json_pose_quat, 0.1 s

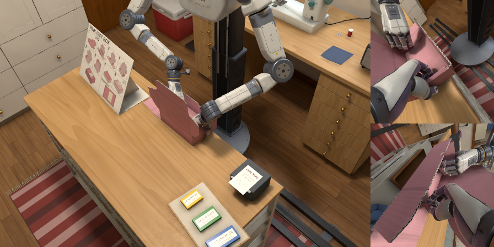R 383 38 875, 58 -17 -80, 19 98 -7, 0, tips 15 42 122, 25 54 124, 4 54 123, -12 52 122, -27 53 109. L 376 250 861, 2 19 -98, 13 97 19, 23, tips 16 -32 124, 20 -70 125, 4 -70 124, -13 -68 121, -27 -80 109. Base. Camera 1082 918 2092, -43 -48 -77, -69 72 -7
{"right": {"position": [0.383, 0.038, 0.875], "rotation": [0.311, 0.079, 0.945, -0.065], "gripper": 0.000, "thumb": [0.015, 0.042, 0.122], "index": [0.025, 0.054, 0.124], "middle": [0.004, 0.054, 0.123], "ring": [-0.012, 0.052, 0.122], "little": [-0.027, 0.053, 0.109]}, "left": {"position": [0.376, 0.250, 0.861], "rotation": [0.006, 0.065, 0.993, 0.095], "gripper": 0.023, "thumb": [0.016, -0.032, 0.124], "index": [0.020, -0.070, 0.125], "middle": [0.004, -0.070, 0.124], "ring": [-0.013, -0.068, 0.121], "little": [-0.027, -0.080, 0.109]}, "base": [0.000, 0.000, 0.000]}

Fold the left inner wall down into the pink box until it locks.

{"right": {"position": [0.383, 0.036, 0.866], "rotation": [0.305, 0.079, 0.947, -0.071], "thumb": [0.019, 0.069, 0.108], "index": [0.020, 0.038, 0.117], "middle": [0.004, 0.049, 0.121], "ring": [-0.012, 0.048, 0.120]}, "left": {"position": [0.377, 0.259, 0.854], "rotation": [0.008, 0.061, 0.990, 0.129], "gripper": 0.008, "thumb": [0.018, -0.061, 0.111], "index": [0.020, -0.056, 0.122], "middle": [0.004, -0.064, 0.123], "ring": [-0.012, -0.065, 0.121], "little": [-0.027, -0.081, 0.109]}}
